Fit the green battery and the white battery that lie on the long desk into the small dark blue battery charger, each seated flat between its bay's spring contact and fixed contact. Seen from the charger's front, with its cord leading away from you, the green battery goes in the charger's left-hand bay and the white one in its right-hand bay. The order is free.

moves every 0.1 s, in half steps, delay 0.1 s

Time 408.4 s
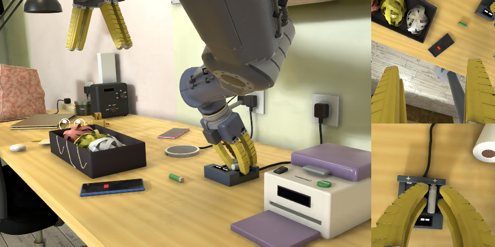C511 R533574484540587529558500419020e522501385 L449501487500600500591500460110e380457437

R488466493500498500480
R491472495e525490496
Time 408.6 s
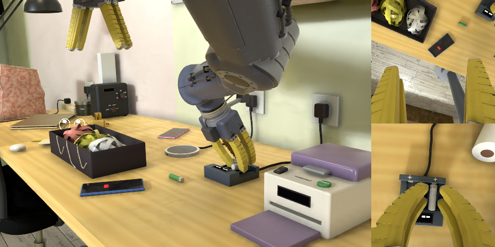C511 R532571484540587530559500419020e523501384 L449501487500600500591500460110e380457437

R497488498
hold
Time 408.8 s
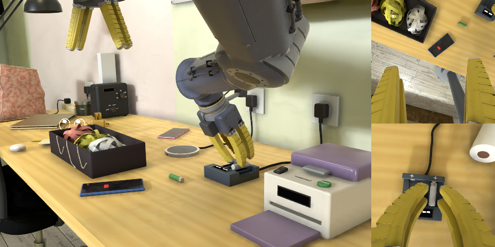C511 R531569484540587530559500419019e526500384 L449501487500600500591500460110e380457437

hold
R500504500
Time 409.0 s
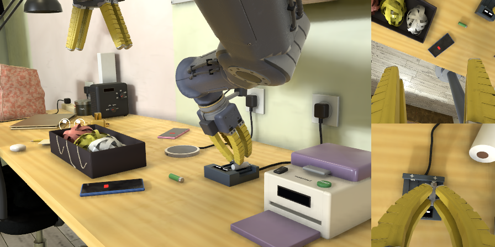C511 R531569483540587530559500419000e526499384 L449501487500600500591500460110e380457437

R500508500
R500516500
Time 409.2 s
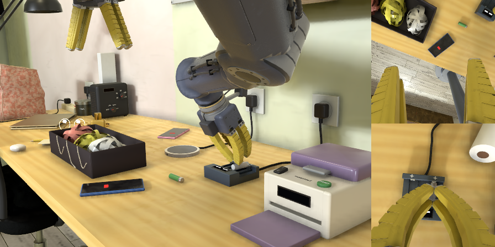C511 R531569484540587530559500419000e526499384 L449501487500600500591500460110e380457437

R500522500
R500524500
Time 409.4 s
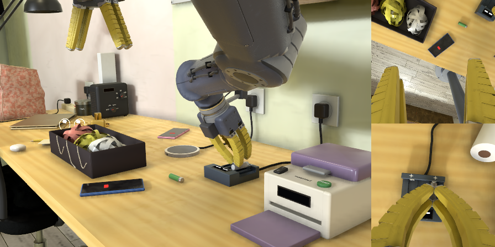C511 R531570484540587530559500419000e525500384 L449501487500600500591500460110e380457437

R499526497500498500500
R500524496
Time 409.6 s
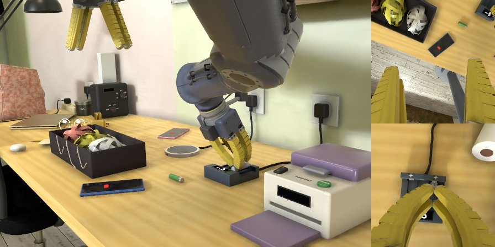C511 R531572484540587530559500419000e524500384 L449501487500600500591500460110e380457437

R502522497
hold
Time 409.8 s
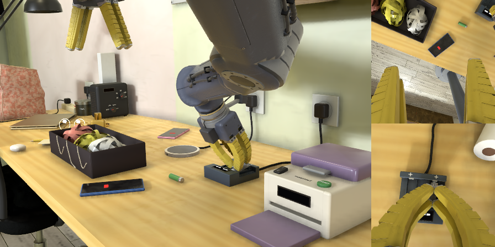C511 R531573484540587530560501420000e524501384 L449501487500600500591500460110e380457437

R502520497
hold
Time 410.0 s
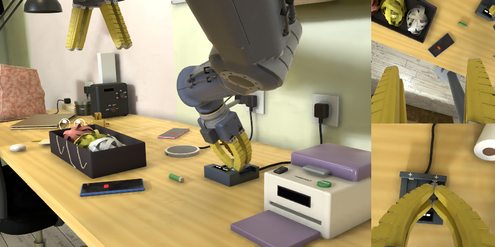C511 R531573484540587530560501420000e524501384 L449501487500600500591500460110e380457437

hold
R500500496
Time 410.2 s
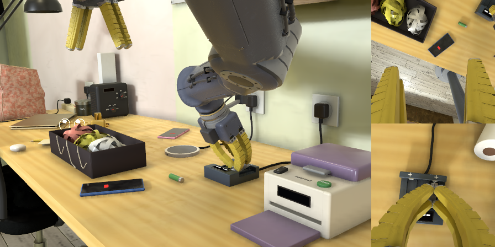C511 R531573484540587530560501420000e524501384 L449501487500600500591500460110e380457437

R503482499500500500500
R520480514502500501500
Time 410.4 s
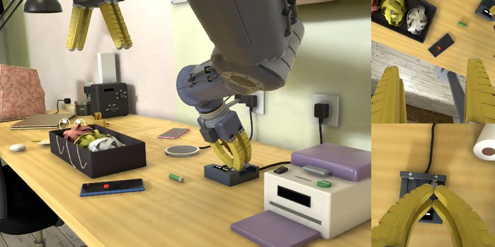C511 R531572483540587530560501420000e525501384 L449501487500600500591500460110e380457437

R535484527
R534496525502500501500
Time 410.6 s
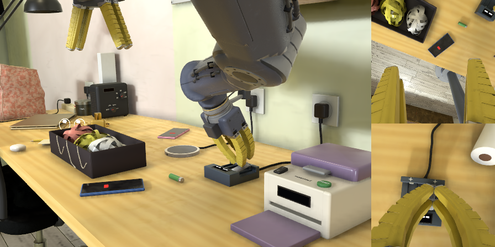C511 R534570485539587531560502420000e525499384 L449501487500600500591500460110e380457437

R522502518
R512508507
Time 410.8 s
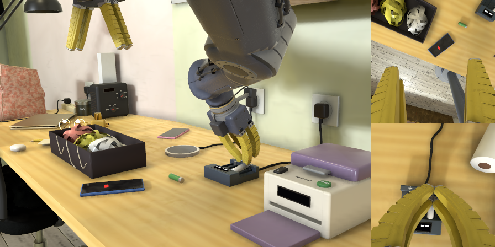C511 R537570488539587531560502420000e523497386 L449501487500600500591500460110e380457437

R501514503
R500518500
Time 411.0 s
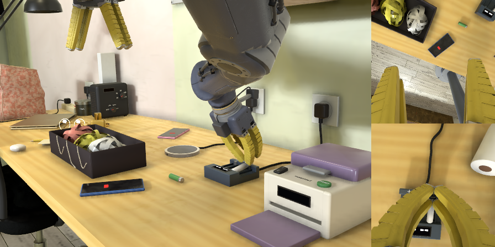C511 R538571489539587531560502420000e521496387 L449501487500600500591500460110e380457437

R499524497
R500528496
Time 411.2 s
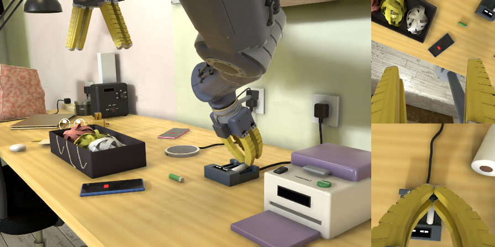C511 R538571489539587531560502420000e519496388 L449501487500600500591500460110e380457437

R499528495
hold
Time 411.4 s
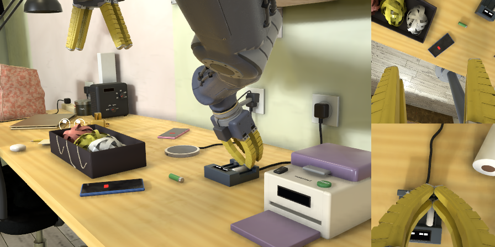C511 R539573489539586532560503420000e518497388 L449501487500600500591500460110e380457437

R497522494
hold
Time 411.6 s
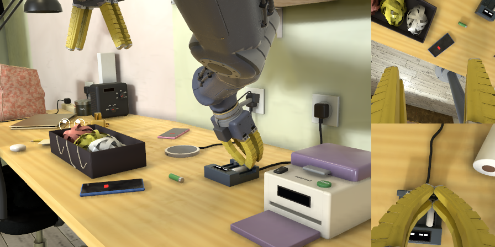C511 R539573489539586532560503420000e517497388 L449501487500600500591500460110e380457437

hold
R497500494
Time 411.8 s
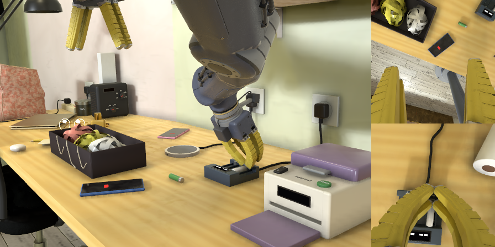C511 R539574489539586532560503420000e517497388 L449501487500600500591500460110e380457437

R492480493501504503526
R474466496505518515500
